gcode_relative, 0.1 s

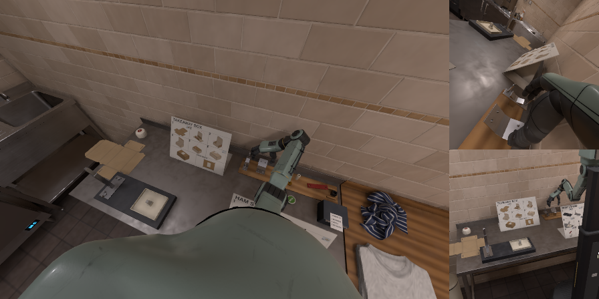R 656 23 144, 0 4 -100, -5 100 4, 92, tips 20 0 149, 30 111 150, 8 112 150, -13 49 80. Base. Head 24 53. Camera 98 30 913, 55 24 -80, 41 -91 0

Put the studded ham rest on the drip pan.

G91 G1 X-0.6 Y-2.2 Z-11.9 A0.0 B0.0 C0.0 S92.4
